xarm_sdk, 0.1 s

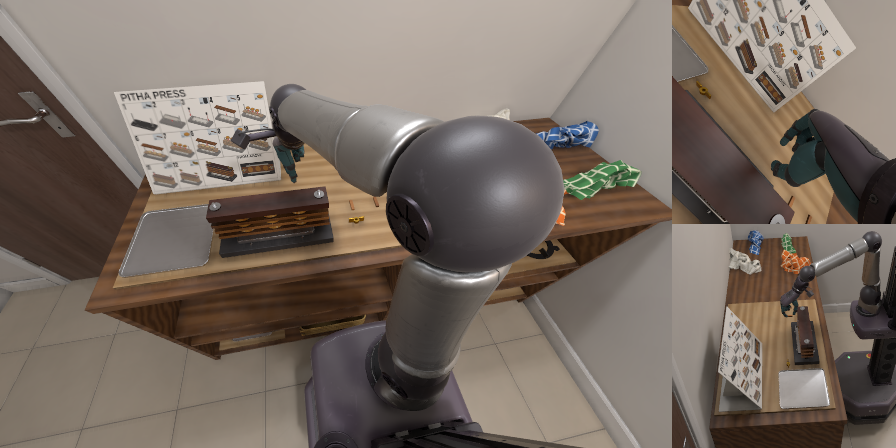R 523 173 170, -7 -7 -100, 96 27 -8, 15, tips 15 26 124, 16 67 125, 6 43 74, -10 40 66, -22 39 59. Base. Camera 15 141 600, 60 -11 -79, -17 -98 0
arm.set_servo_cartesian([523.0, 173.0, 170.3, -175.1, 2.7, 105.9])
arm.set_gripper_position(129)
arm.move_thumb(15.1, 25.7, 124.0)
arm.move_index(15.6, 67.3, 125.0)
arm.move_middle(6.3, 43.1, 73.8)
arm.move_ring(-10.1, 40.3, 65.6)
arm.move_little(-21.8, 39.4, 59.4)
base.move(0.0, 0.0, 0.0)

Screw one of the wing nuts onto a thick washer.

arm.set_servo_cartesian([541.7, 227.3, 140.6, -175.4, 9.3, 92.8])
arm.set_gripper_position(132)
arm.move_thumb(15.2, 25.4, 124.0)
arm.move_index(15.5, 67.7, 125.0)
arm.move_middle(6.3, 43.1, 74.0)
arm.move_ring(-10.2, 40.4, 65.8)
arm.move_little(-21.7, 39.6, 58.9)
base.move(-0.2, 0.2, 0.0)
